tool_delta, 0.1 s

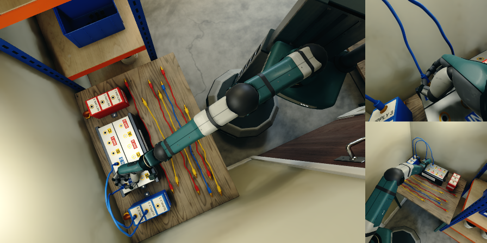R -250 908 -160, -29 46 -84, -95 -7 29, 1, tips 19 35 107, 18 57 109, 7 45 63. Base. Camera 1032, -1 99 12, 100 1 0

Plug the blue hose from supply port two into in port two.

R494497500500500500499t501524479i506476482m500500500
